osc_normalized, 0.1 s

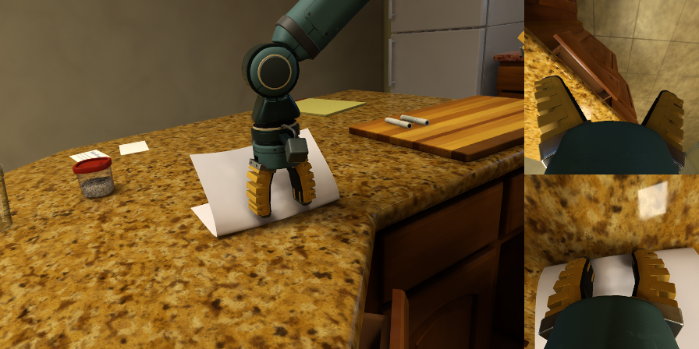R 620 -395 31, -1 0 -100, 100 -1 -1, 50. L 536 -27 233, 0 0 -100, 0 100 0, 87. Camera 870 108 276, -38 -86 -33, -90 43 -10

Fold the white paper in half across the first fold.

[0.001, -0.014, -0.038, 0.000, 0.000, 0.000, -0.10, 0.000, 0.000, 0.000, 0.000, 0.000, 0.000, -1.00]
